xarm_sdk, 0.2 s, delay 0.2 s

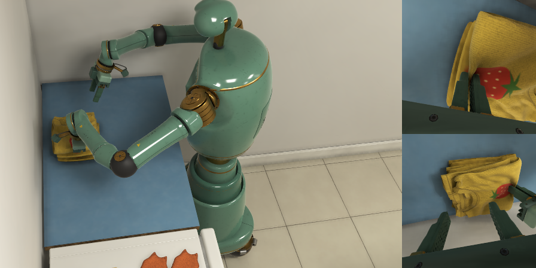R 524 111 200, 25 30 -92, -58 81 10, 62. L 521 295 65, 17 -17 -97, 49 -84 24, 5. Base. Camera -168 1470 1620, 12 -67 -73, -96 -27 10
right.set_servo_cartesian([524.4, 111.3, 200.0, 173.6, 21.8, -146.6])
right.set_gripper_position(480)
left.set_servo_cartesian([521.0, 295.1, 64.6, 166.3, -3.4, 30.9])
left.set_gripper_position(40)
base.move(0.0, 0.0, 0.0)

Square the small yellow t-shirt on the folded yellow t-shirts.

right.set_servo_cartesian([524.5, 111.3, 199.9, 173.6, 21.8, -146.6])
left.set_servo_cartesian([517.9, 299.7, 64.4, 166.3, -3.4, 30.9])
left.set_gripper_position(48)
